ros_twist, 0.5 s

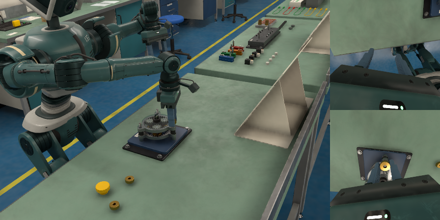R 527 -3 96, 2 0 -100, 33 -94 1, 27. L 272 327 186, 19 -8 -98, -36 -93 1, 61. Base. Camera 1059 -863 669, -48 74 -46, 85 52 -6

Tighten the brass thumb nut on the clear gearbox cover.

right_twist: {linear: {x: 0.001, y: 0.001, z: 0.000}, angular: {x: 0.03, y: -0.01, z: -2.17}}
right_gripper: {position: 0.016}
left_twist: {linear: {x: 0.000, y: 0.000, z: 0.000}, angular: {x: 0.00, y: 0.00, z: 0.00}}
left_gripper: {position: 0.061}
cmd_vel: {linear: {x: 0.000, y: 0.000}, angular: {z: 0.000}}
